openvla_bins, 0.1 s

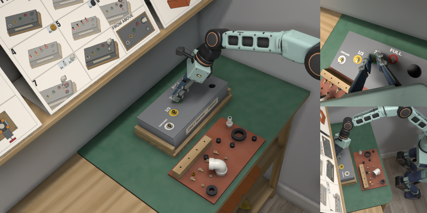R 63 -45 1363, -44 61 66, 4 -73 69, 17. Base. Camera 1871, -10 -69 -71

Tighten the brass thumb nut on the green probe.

128 128 128 129 130 130 0 128 128 128
